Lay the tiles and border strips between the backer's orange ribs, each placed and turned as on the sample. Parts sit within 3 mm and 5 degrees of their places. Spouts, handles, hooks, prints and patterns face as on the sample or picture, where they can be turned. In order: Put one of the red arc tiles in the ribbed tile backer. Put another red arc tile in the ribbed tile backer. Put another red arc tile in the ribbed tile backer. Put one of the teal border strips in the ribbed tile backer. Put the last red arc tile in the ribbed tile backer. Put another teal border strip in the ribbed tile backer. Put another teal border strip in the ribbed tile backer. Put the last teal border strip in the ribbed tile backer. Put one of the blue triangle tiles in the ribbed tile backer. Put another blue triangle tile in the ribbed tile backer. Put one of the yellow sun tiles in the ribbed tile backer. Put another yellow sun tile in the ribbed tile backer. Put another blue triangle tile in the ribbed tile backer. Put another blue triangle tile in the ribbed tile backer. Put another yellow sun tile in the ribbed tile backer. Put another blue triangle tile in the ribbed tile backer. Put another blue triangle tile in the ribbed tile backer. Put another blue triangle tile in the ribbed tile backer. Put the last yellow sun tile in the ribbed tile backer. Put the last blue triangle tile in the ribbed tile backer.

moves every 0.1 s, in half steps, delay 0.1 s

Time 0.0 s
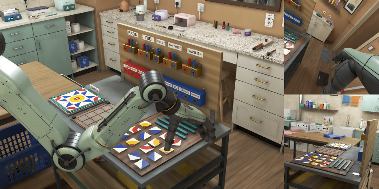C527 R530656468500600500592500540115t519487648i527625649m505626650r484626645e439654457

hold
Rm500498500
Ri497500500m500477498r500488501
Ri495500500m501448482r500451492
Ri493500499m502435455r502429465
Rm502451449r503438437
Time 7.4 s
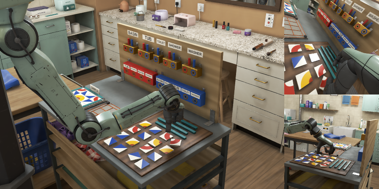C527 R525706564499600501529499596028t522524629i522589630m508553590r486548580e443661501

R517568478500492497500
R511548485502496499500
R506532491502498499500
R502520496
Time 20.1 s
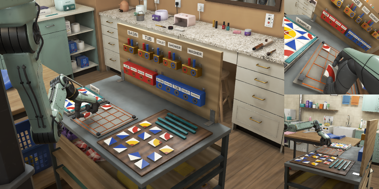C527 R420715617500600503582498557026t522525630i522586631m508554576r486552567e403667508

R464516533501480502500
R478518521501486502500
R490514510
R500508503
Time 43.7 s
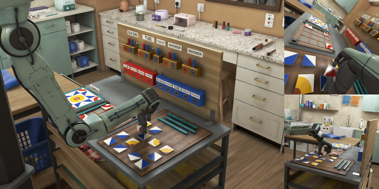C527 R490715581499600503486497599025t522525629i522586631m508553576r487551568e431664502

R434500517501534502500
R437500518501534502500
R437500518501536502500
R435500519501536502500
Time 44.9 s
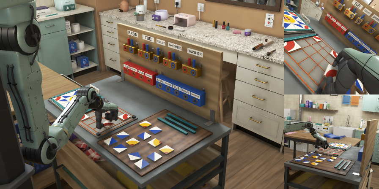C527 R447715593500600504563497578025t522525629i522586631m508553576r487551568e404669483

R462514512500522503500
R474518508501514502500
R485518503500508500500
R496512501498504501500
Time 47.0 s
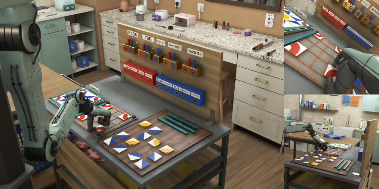C527 R439722595499600504574498567026t522525629i522586631m508553576r487551568e404669485

R500482500t500498500i500503500m500499506r500498505
R500486500m500498509r500497507
Ri500502499m500498509r500498509
Ri500500499m500500507r500500507
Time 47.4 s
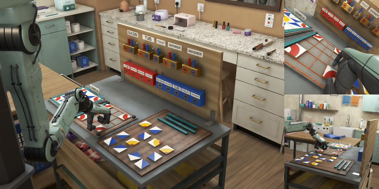C527 R439719595499600504574498567028t522523629i522589631m508552581r487549572e405669485

Rm500501505
R503496500t500501500i500498500m500501504r500500503
R520482501502500499500t500505499i500495500
R540470501502502496500t500508499i501492500
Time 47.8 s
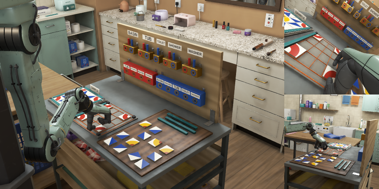C527 R439719595499600504574498567029t522523629i522589630m508552588r487549579e405669485

R566478500502504496500t500511499i501490500
R589492501502504496500t500510500i501495500
R604500502504504495500i501495500
R609500502504504492500t500495500i500499500
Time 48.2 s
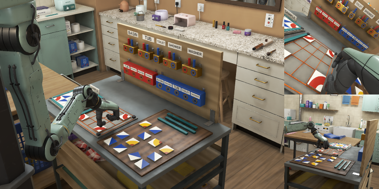C527 R453715595502600506575495566013t522533628i523579630m508552589r487548580e405669488

R610500500504506492500t500496499i500496499m500500498r500500498
R610500500504506492500t500497500i500498500m500500501r500501500
R612500502504506492500t500502500m500500501
R612500502504506492500t500504501m500500501r500500501
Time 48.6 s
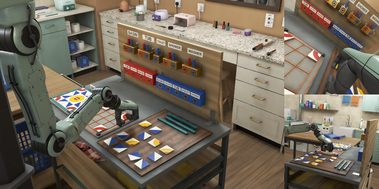C527 R477715596506599508577490563014t522532628i524576630m508552588r487548579e410669494

R612500502504506492500t500504500
R609500502504504492500t500502499i500498499
R609500502504504492500t501504498i501495498m500500497r500500497
R609500502504506492500t500501500i500500501m500501500r500500501
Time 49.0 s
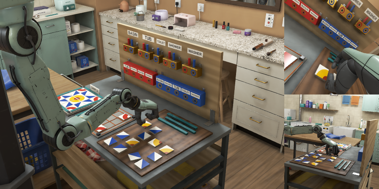C527 R502715596511599511579485560009t522536628i524576630m508552589r487548580e419667502

R597504502505506494500t500501500i500499500m500501500r500500499
R582510501505504494500t499500501i499503501m500500502r500500502
R557518501
R536524502502502496500t500500501
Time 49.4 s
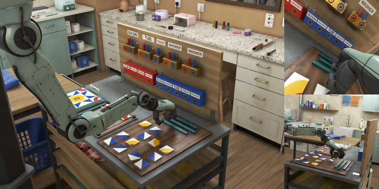C527 R523716596515598514580480556007t522537628i524574630m508553589r487548579e430663509

R518530502
R506532501
R498520501
hold
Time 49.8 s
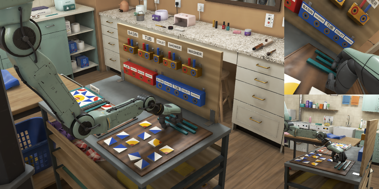C527 R528722596516598514580478556008t522537629i524576630m508552590r487548580e434662511

R498502501
hold
R500500500
hold
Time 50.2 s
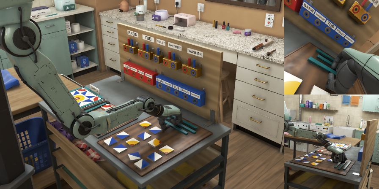C527 R528723597517598514580478555008t522537629i524576630m508552590r487548580e434662511

hold
Rt500502500i500499500
Rt500505500i501495500
hold
Ri501495500
Rt500498500i499500500
Rt500502498i500497498m500500498r500500498
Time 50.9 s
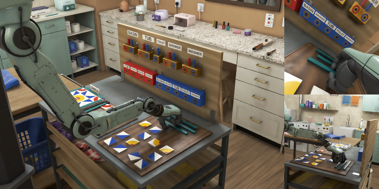C527 R528723597517598514580478555002t522541629i524572631m508552590r487548580e434662511

Rt501506496i501493496m500499496r500500496
Rt501510495i502490495
Ri502491496m500500496r500500496
Rt501511496i502490496m500500496r500500497
Rt501511495m500500496r500500497
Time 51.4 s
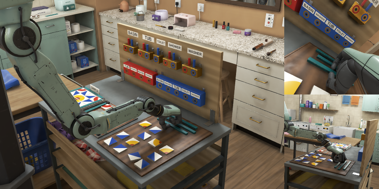C527 R528723596517598514580478555002t522541628i524571630m508552586r487549576e434662511

R500496500m500500496r500500497
R500492500i501489495m500500496r500501497
R500480500
R497472502m500500497r500501497
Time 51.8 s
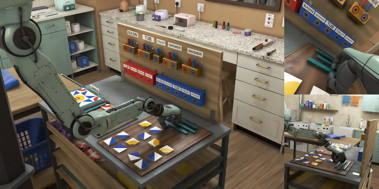C527 R528722596517598514580478555002t522541629i524571631m508552580r487549572e433662511

R485472510
R469476519498500501500m500501498r500501497
R449480536497500502500
R431484548
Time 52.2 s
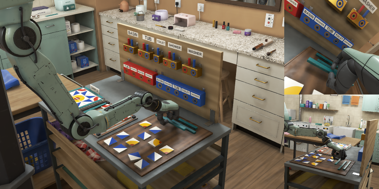C527 R525717599516598514580478555002t522541629i524571631m508552577r487550569e432662511

R423490554497498502500m500501499r500501499
R417496556498498504500
R418498558498498504500
R418500558498498504500
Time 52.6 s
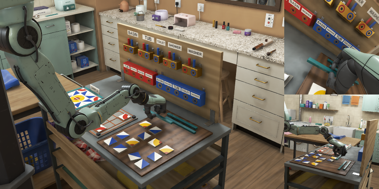C527 R508715610515598512580481556002t522541629i524571631m508554576r487551567e426663514

R417498559498498504500
R417500556498500504500
R417500556498500504500
R417498559498498504500
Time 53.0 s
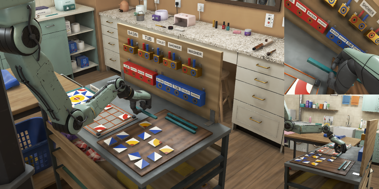C527 R490715623512599510580484557002t522541629i524571631m508554576r487551567e422662519

R418498558498498504500
R419500555498498504500
R428500551498498504500
R440500543
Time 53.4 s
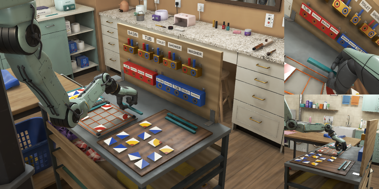C527 R472715635510599509580487558002t522541629i524571631m508554576r487551567e418659527

R456506531500498503500
R471516518
R487514509
R497508502
